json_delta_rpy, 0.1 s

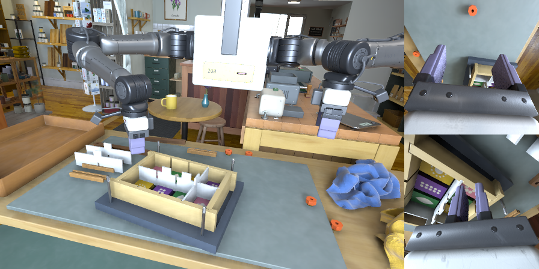R 510 -202 137, 0 0 -100, -80 -60 -1, 15. L 460 300 251, 0 0 -100, 98 -17 0, 77. Base. Camera 1085 98 454, -91 -17 -39, -21 98 6

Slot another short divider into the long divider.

{"right": {"position": {"x": -6.1, "y": -24.6, "z": -1.3}, "rotation": {"roll": -0.2, "pitch": 0.0, "yaw": -5.5}}}
